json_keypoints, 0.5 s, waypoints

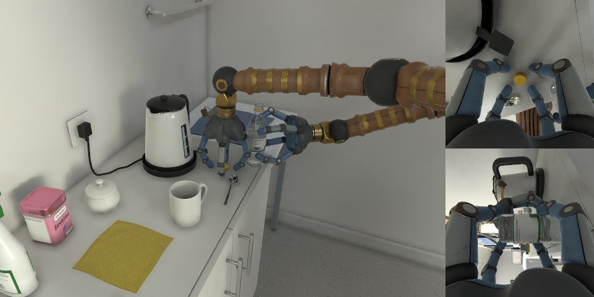R 822 289 100, 21 98 0, -69 15 -71, 99, tips 0 -59 179, 60 0 179, 0 60 179, -60 0 179. L 828 405 18, 0 0 -100, 86 -50 0, 59, tips 0 40 179, 41 0 179, 0 -39 179, -40 0 179. Camera 0 777 619, 79 -35 -51, -39 -92 3
{"right": {"points": [796.5, 171.5, 100.4, 863.0, 280.0, 142.4, 780.5, 297.6, 58.1], "thumb": [0.0, -59.1, 179.0], "index": [59.8, 0.0, 178.8], "middle": [0.0, 59.7, 178.8], "ring": [-59.9, 0.0, 178.8]}, "left": {"points": [827.7, 404.3, 138.0, 861.9, 384.6, 18.0, 793.4, 424.4, 18.0], "thumb": [0.0, 39.6, 178.7], "index": [40.6, 0.0, 178.6], "middle": [0.2, -39.1, 178.7], "ring": [-39.9, 0.0, 178.6]}}

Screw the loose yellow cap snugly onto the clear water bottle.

{"right": {"points": [796.7, 171.3, 100.3, 859.3, 280.6, 138.3, 784.7, 296.6, 62.1], "thumb": [0.0, -55.1, 178.1], "index": [58.9, 0.0, 178.9], "middle": [0.0, 54.7, 178.9], "ring": [-50.5, 0.0, 178.8]}, "left": {"points": [827.5, 403.7, 135.6, 854.4, 388.1, 15.5, 800.0, 419.8, 15.7], "thumb": [0.0, 30.6, 178.8], "index": [33.1, 0.0, 178.6], "middle": [0.3, -30.9, 178.7], "ring": [-32.7, 0.0, 178.7]}}
